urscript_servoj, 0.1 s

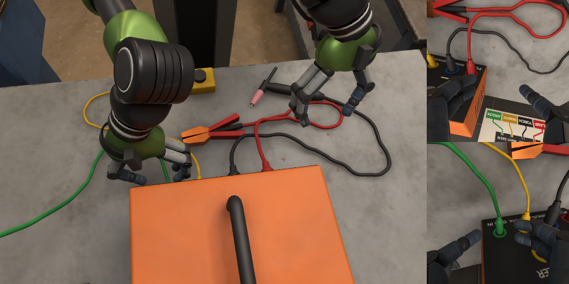R joints -20 -3 104 147 97 108, 482 -124 101, 25 19 -95, -5 98 18, 47, tips 0 -32 134, 12 32 136, -12 33 136. L joints -23 -15 125 138 103 115, 423 174 173, 42 -6 -90, -8 99 -10, 70, tips 0 44 145, 12 -43 145, -12 -43 145. Torso joints 813. Base. Camera 642 -65 617, -39 8 -92, 14 99 3
servoj([-0.3495, -0.0514, 1.8144, 2.5737, 1.6872, 1.8933]) # right
rq_move(159) # right
set_thumb([0.000, -0.032, 0.134]) # right
set_index([0.012, 0.032, 0.136]) # right
set_middle([-0.012, 0.033, 0.136]) # right
servoj([-0.3936, -0.2671, 2.1827, 2.4053, 1.8035, 2.0006]) # left
rq_move(114) # left
set_thumb([0.000, 0.044, 0.145]) # left
set_index([0.012, -0.043, 0.145]) # left
set_middle([-0.012, -0.043, 0.145]) # left
set_torso([0.813])
set_base([0.000, 0.000, 0.0000])

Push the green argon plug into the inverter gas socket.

servoj([-0.4575, -0.2069, 2.0691, 2.4216, 1.7411, 1.9864]) # right
rq_move(122) # right
set_thumb([0.000, -0.044, 0.144]) # right
set_index([0.012, 0.038, 0.144]) # right
set_middle([-0.012, 0.040, 0.144]) # right
set_index([0.012, -0.043, 0.146]) # left
set_base([0.000, 0.000, -0.0001])
